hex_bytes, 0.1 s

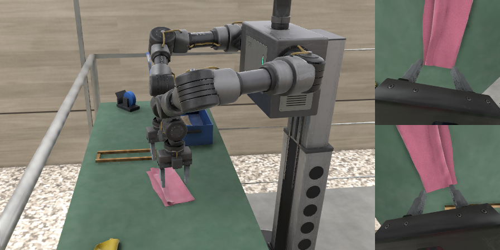R -97 712 1281, 0 100 0, -96 0 -28, 58. L -44 713 1100, 0 100 1, 96 0 28, 71. Base. Camera 786, 0 41 91, 100 0 0

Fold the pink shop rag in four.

80080080080080080079280080080080080080062A800800800
